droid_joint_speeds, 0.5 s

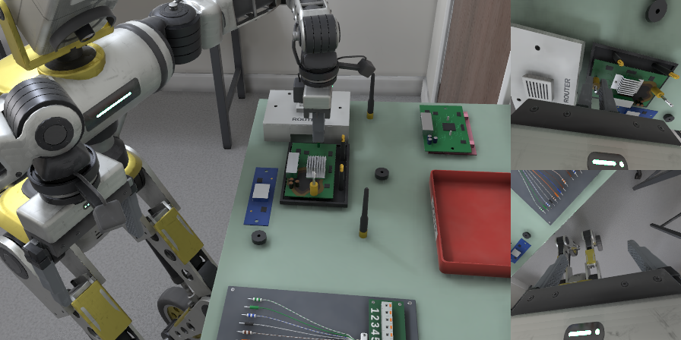R joints 130 60 -95 124 -56 103 -113, 301 -221 213, 0 0 -100, 0 -100 0, 110. L joints 84 82 -78 134 -87 95 -102, 305 300 53, 0 0 -100, 44 -90 0, 13. Torso joints 285. Base. Camera 733 -459 725, -46 60 -66, 82 56 -7

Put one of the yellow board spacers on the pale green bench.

[0.00, 0.00, 0.00, 0.00, 0.00, 0.00, 0.00, 0.00, 0.25, -0.08, 0.14, -0.15, 0.27, 0.29, -0.02, 0.93, 0.000, 0.000, 0.000, 0.000]
